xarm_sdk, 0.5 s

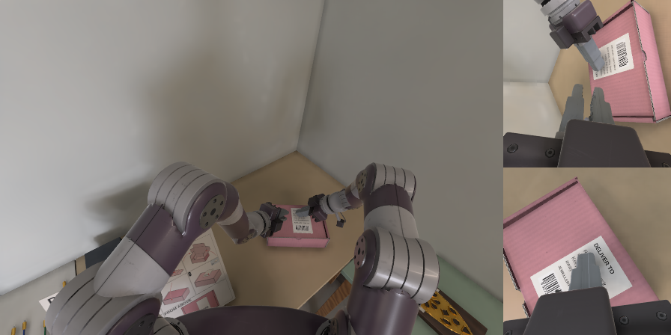R 512 -197 95, 25 60 -76, 92 -39 -1, 0. L 430 -106 207, 55 -62 -55, -51 27 -81, 13. Base. Camera 24 -1 823, 72 0 -69, 1 -100 0
right.set_servo_cartesian([511.7, -196.8, 95.0, -179.3, -40.4, 66.6])
right.set_gripper_position(0)
left.set_servo_cartesian([430.1, -106.5, 206.6, -124.3, -9.8, -131.6])
left.set_gripper_position(118)
base.move(0.0, 0.0, 0.0)

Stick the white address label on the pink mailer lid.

right.set_servo_cartesian([493.2, -197.1, 102.7, -179.3, -40.2, 66.6])
left.set_servo_cartesian([431.4, -106.9, 206.3, -124.2, -9.8, -131.6])
